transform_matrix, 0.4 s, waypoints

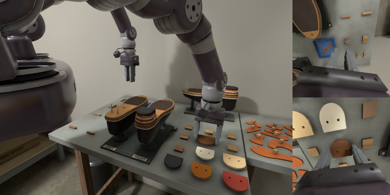R 571 -140 21, -1 0 -100, -53 85 1, 64. L 462 276 189, -1 0 -100, -23 97 0, 24. Base. Camera 107 -452 359, 50 80 -32, 85 -53 -1
right matrix: -0.849 -0.529 -0.007 0.571 -0.529 0.849 0.005 -0.140 0.004 0.008 -1.000 0.021; gripper: 0.064
left matrix: -0.972 -0.234 -0.005 0.462 -0.234 0.972 -0.002 0.276 0.006 -0.001 -1.000 0.189; gripper: 0.024
base: 0.000 0.000 0.000

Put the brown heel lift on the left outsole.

right matrix: -0.846 -0.533 -0.003 0.572 -0.533 0.846 0.009 -0.139 -0.003 0.009 -1.000 0.025; gripper: 0.054
left matrix: -0.972 -0.234 -0.006 0.463 -0.234 0.972 -0.003 0.276 0.006 -0.001 -1.000 0.189
